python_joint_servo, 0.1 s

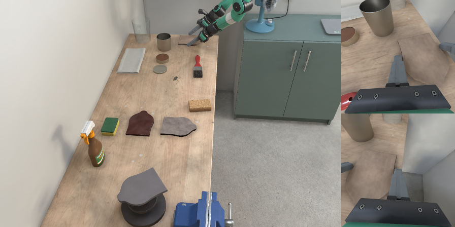R joints -43 1 48 -82 -23 -78, 325 -21 897, 75 18 -64, 23 -97 0, 0. L joints -34 -11 61 -78 -25 -80, 298 119 897, 76 -1 -65, -2 -100 0, 0. Torso joints 538. Base. Camera -153 1822 1954, 25 -68 -69, -96 -29 -5
right.servo_j([-0.758, 0.026, 0.834, -1.434, -0.397, -1.369])
right.gripper.move(0.000)
left.servo_j([-0.600, -0.184, 1.060, -1.363, -0.444, -1.400])
left.gripper.move(0.000)
torso.move(0.538)
base.move(0.000, 0.000, 0.000)

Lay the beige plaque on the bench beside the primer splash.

right.servo_j([-0.779, 0.006, 0.909, -1.302, -0.422, -1.498])
left.servo_j([-0.632, -0.198, 1.122, -1.262, -0.477, -1.491])
